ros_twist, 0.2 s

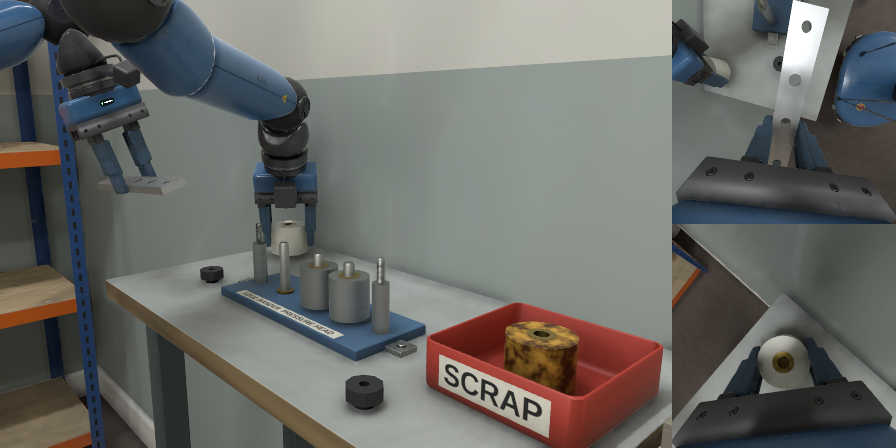R 628 17 31, 25 25 -94, 71 -71 0, 58. L 405 85 141, 28 -12 -95, -95 10 -30, 32. Base. Camera 30 -657 239, 71 67 -21, 69 -73 -1

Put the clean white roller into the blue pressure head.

right_twist: {linear: {x: 0.000, y: -0.001, z: 0.147}, angular: {x: 0.00, y: 0.00, z: 0.00}}
right_gripper: {position: 0.048}
left_twist: {linear: {x: 0.000, y: 0.000, z: 0.000}, angular: {x: 0.00, y: 0.00, z: 0.00}}
left_gripper: {position: 0.000}
cmd_vel: {linear: {x: 0.000, y: 0.000}, angular: {z: 0.00}}
